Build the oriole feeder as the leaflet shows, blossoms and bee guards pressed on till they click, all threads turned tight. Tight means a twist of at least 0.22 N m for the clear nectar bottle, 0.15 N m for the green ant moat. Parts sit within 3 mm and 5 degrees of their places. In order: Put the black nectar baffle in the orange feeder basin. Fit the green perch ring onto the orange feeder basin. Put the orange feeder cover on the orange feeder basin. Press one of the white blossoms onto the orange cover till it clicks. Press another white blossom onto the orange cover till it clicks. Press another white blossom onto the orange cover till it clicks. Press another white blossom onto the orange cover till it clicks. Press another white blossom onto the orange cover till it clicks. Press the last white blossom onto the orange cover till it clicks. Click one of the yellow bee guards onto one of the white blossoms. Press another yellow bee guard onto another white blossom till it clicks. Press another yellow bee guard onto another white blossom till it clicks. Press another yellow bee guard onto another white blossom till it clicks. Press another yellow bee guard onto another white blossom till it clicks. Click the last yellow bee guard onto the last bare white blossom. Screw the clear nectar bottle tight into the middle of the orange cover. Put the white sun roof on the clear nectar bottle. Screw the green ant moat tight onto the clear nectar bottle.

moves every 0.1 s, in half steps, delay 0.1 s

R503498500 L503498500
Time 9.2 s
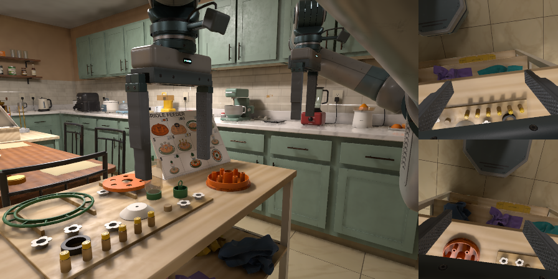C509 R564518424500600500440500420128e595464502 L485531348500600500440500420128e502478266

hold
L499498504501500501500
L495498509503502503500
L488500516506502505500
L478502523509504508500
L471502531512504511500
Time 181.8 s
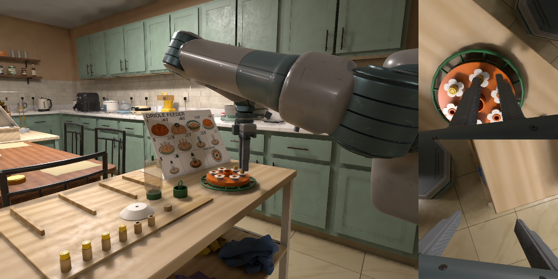C509 R606543521479597490455500589097e698491497 L532571478500600500513500401028e486478411

L500494497
L498486496
L495476493
L491468486
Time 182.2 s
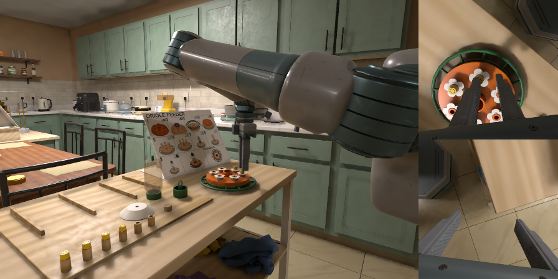C509 R606543521479597490455500589097e698491497 L532570478500600500514500401028e486478411

L478466474
L464466459
L447472437
L430482419e439486422
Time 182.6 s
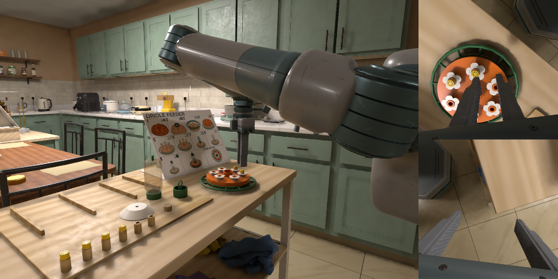C509 R606543521479597490455500589097e698491497 L530565475500600500513500401028e483475407

L416492403e430490405
L407498395e427496394
L404502389e426504385
L404506386e429508380
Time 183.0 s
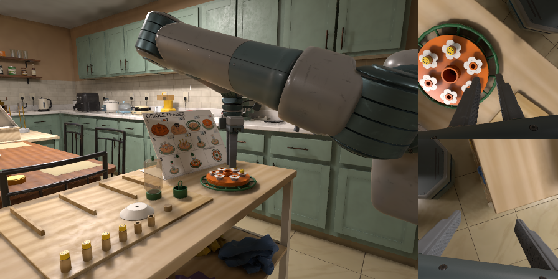C509 R606543521479597490455500589097e698491497 L517563461500600501513501401028e472473392

L404506386
L404506386
L404506386
L402506388e454524367
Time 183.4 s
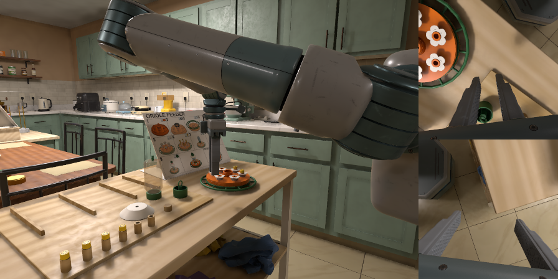C509 R606543521479597490455500589097e698491497 L501564444500600501513501401028e460474372

L402506388e461526363
L404506386e469528362
L402506388e476534364
L404506386e484538365
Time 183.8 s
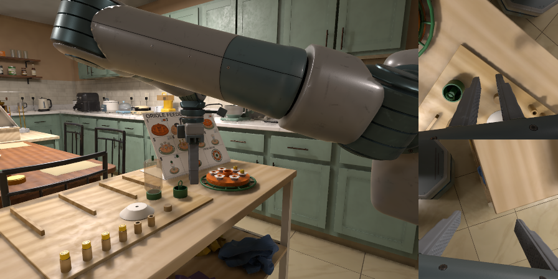C509 R606543521479597490455500589097e698491497 L486565426500600501513501401028e453478349

L404506386e491542366
L405504388e498546367
L405506388e505548371
L405506390
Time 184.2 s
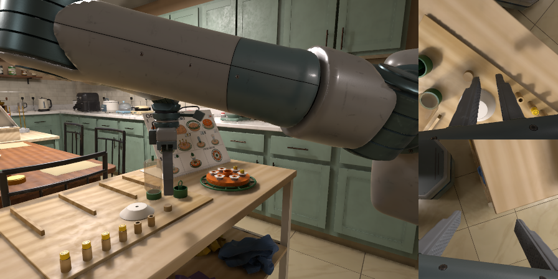C509 R606543521479597490455500589097e698491497 L470567408500600501513501401028e451485326

L411510396
L420512407
L435514423
L451514441
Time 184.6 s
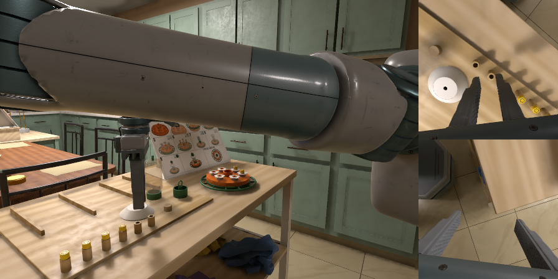C509 R606543521479597490455500589097e698492497 L455568392500600501513501401028e453494306

L467514462
L482510478
L492506488
hold
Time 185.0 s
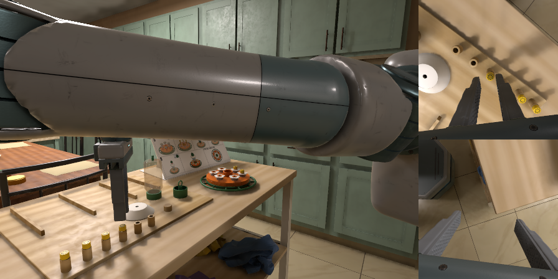C509 R606543521479597490455500589097e698492497 L448571384500600500513500401028e455498299

hold
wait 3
L503498500
L504498501
hold
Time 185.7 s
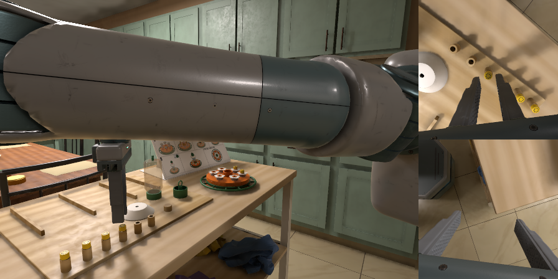C509 R606543521479597490455500589097e698492497 L448571384500600500513500401028e455499299

L504498501
hold
hold
hold
L501506499
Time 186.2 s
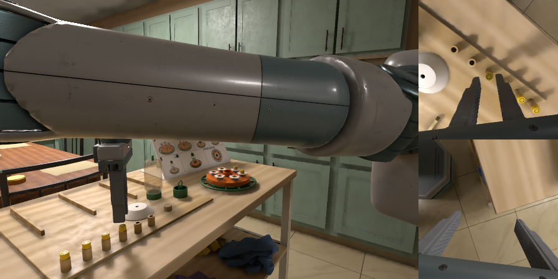C509 R606543521479597490455500589097e698492497 L448571384500600500514500401028e455499299

L503514497
L504528496
L504536496
L503534497
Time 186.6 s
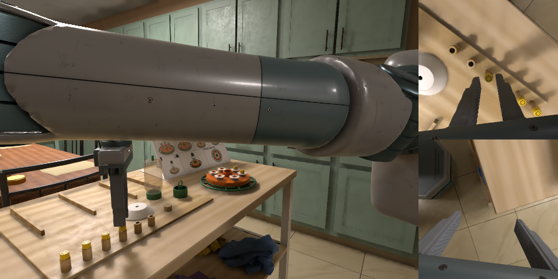C509 R606543521479597490455500589097e698492497 L448574384500600500513500401028e455499299

L503524497
L503512500
hold
hold
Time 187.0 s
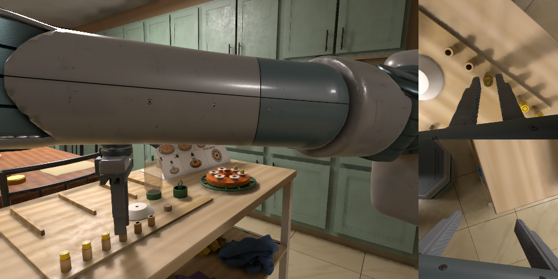C509 R606543521479597490455500589097e698492497 L449578384500600500513500401028e454500299

L501498499
L501498499500500500481
hold
hold
L501498499
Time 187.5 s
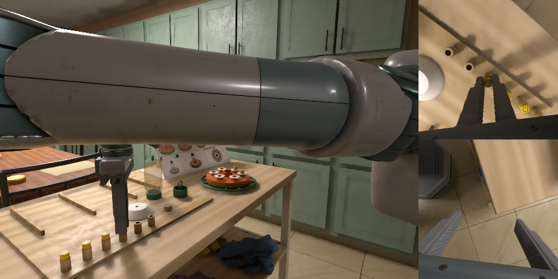C509 R606543521479597490455500589097e698492497 L449578384500600500513500401015e454500299

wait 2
L501492499500500500504
L501486499
L501472499
L503460500
L506446505
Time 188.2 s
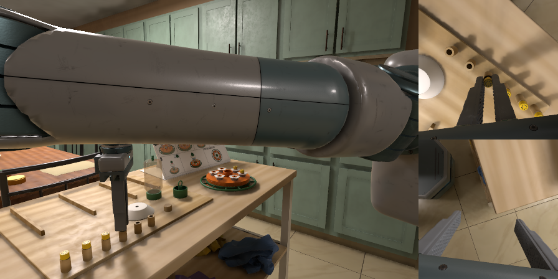C509 R606543521479597490455500589097e698492497 L449576384500600500513500401015e455500299

L510438515
L521436533
L532442554e487454559
L547452579e483442586
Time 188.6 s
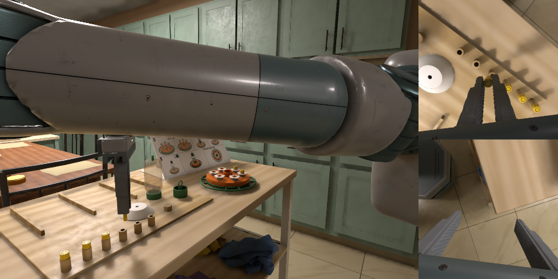C509 R606543521479597490455500589097e698492497 L450567387500600500514500401015e454498301

L558460600
L568468615
L571472623
L576478627e497444642
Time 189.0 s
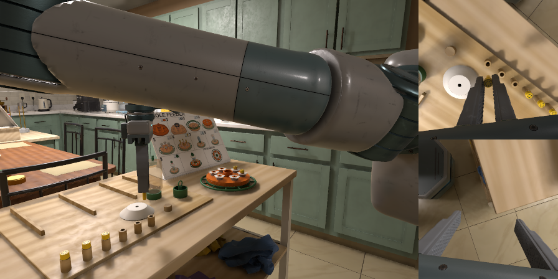C509 R606543521479597490455500589097e698492497 L459560403500600499514499401015e452488316

L577482629e504450643
L577486629e511458647
L576490630e520464646
L576494630e527470648
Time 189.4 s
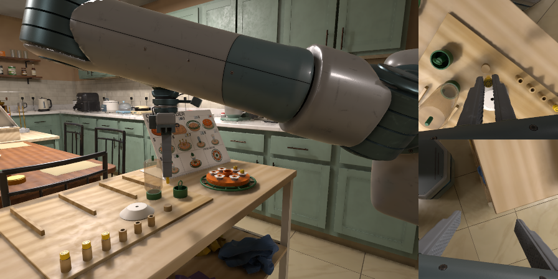C509 R606543521479597490455500589097e698491497 L471558423500600499514499401015e452480338

L576498630e532478645
L576498630e539484646
L576500630e546490641
L574500629e553496640
